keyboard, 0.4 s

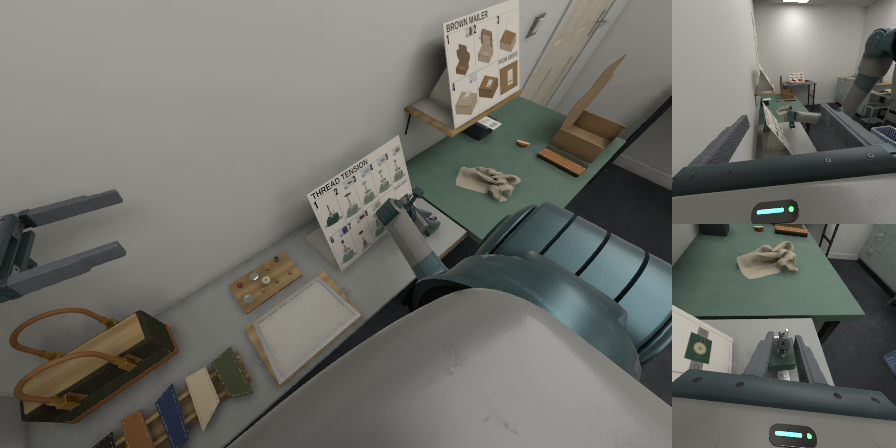R 350 769 603, 72 59 37, 46 0 -89, 36. L -355 340 261, 86 7 50, 51 -12 -85, 128. Camera 831, 0 80 60, 100 0 0

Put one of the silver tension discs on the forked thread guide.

R> a33 r35 s18 q2 z4
